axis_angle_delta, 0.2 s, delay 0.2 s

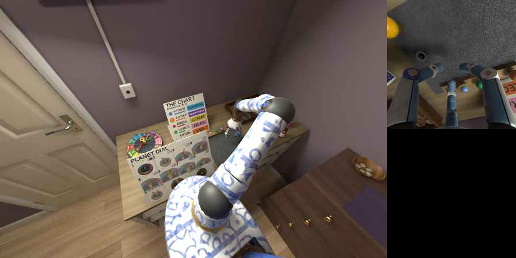R 371 -407 88, 0 1 -100, 84 55 1, 37, tips 0 -27 147, 23 13 147, -23 13 146. Base. Camera 7 112 809, 56 -33 -76, -50 -87 0

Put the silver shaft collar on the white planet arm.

position: -4.6 -6.2 -2.7; rotation: -0.06 -0.01 -1.00 6.4; gripper: 3.7; thumb: 0.0 0.1 0.0; index: 0.0 0.0 0.0; middle: 0.0 0.0 0.0
base: 0.0 0.0 0.0
